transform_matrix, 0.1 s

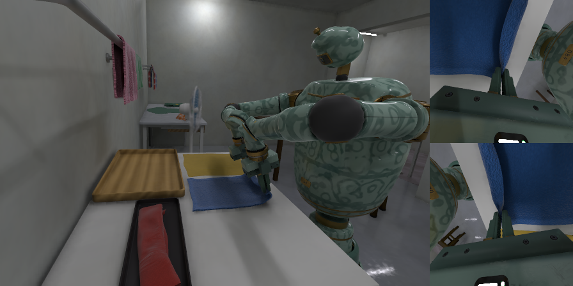R 351 -87 50, -32 1 -95, 95 1 -32, 6. L 352 63 49, -33 -1 -95, -95 -1 33, 5. Base. Camera 693 702 386, -23 -94 -26, -97 22 6
right matrix: -0.002 0.948 -0.320 0.351 1.000 0.007 0.013 -0.087 0.015 -0.320 -0.947 0.050; gripper: 0.006
left matrix: 0.017 -0.945 -0.326 0.352 -1.000 -0.013 -0.013 0.063 0.008 0.327 -0.945 0.049; gripper: 0.005
base: 0.000 0.000 0.000

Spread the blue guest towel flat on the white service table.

right matrix: -0.001 0.922 -0.387 0.357 1.000 0.006 0.011 -0.087 0.012 -0.387 -0.922 0.045
left matrix: 0.018 -0.919 -0.394 0.357 -1.000 -0.013 -0.015 0.063 0.009 0.394 -0.919 0.045; gripper: 0.006
